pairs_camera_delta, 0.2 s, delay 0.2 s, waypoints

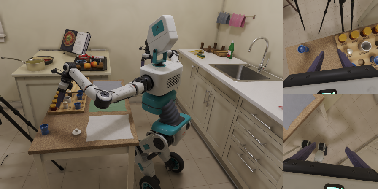R 53 -229 1859, -4 90 44, 63 -31 71, 128. L -533 54 1269, -40 83 39, -6 -44 89, 59. Base. Camera 744, 4 -90 -44

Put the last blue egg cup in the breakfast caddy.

R: position x=+0 y=+0 z=+0 | L: position x=-19 y=+36 z=-76 rotation rx=+0.1 ry=-5.6 rz=-2.3 grip=+3 | base forward=+0 left=+0 turn_left=+0.0
